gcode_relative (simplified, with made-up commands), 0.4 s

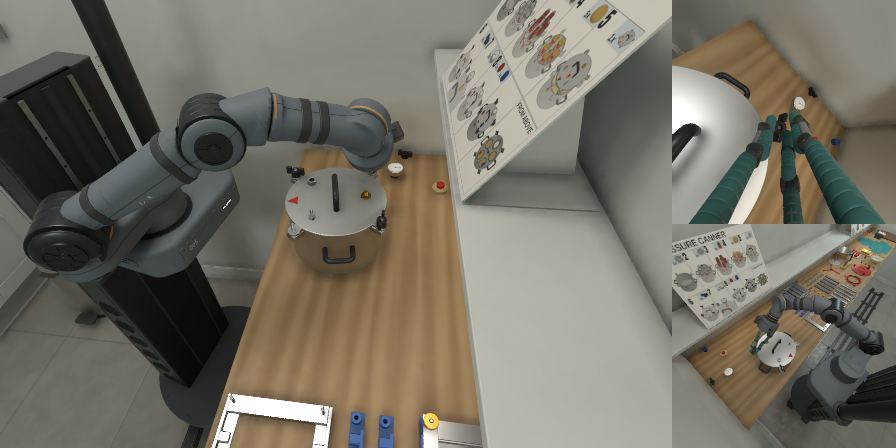R 439 328 175, -12 69 -72, -12 71 70, 25. Base. Camera 626 -389 712, -26 65 -72, 94 34 -4

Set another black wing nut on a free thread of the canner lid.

G91 G1 X0.0 Y-0.1 Z-2.1 A0.0 B0.0 C0.0 S19.9
